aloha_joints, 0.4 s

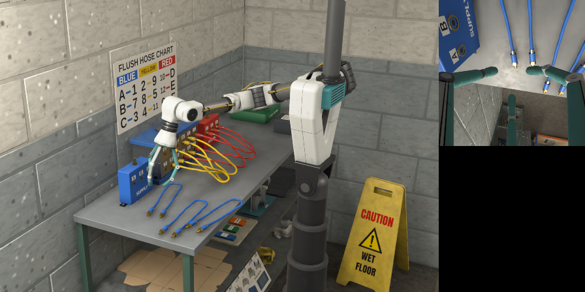R joints 67 17 -81 96 66 -73 -85, 580 132 128, 10 33 -94, -95 32 1, 58, tips 0 -35 199, 31 18 200, -31 18 199. Torso joints 498. Base. Camera -618 1538 1027, 50 -78 -38, -84 -55 1
[1.161, 0.298, -1.417, 1.669, 1.160, -1.280, -1.486, 0.33, 0.000, -0.035, 0.199, 0.031, 0.018, 0.200, -0.031, 0.018, 0.199, 0.498, 0.000, 0.000, 0.000]

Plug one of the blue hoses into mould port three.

[1.159, 0.297, -1.464, 1.560, 1.274, -1.178, -2.144, 0.33, 0.000, -0.035, 0.199, 0.030, 0.018, 0.199, -0.031, 0.018, 0.200, 0.498, 0.000, 0.000, 0.000]
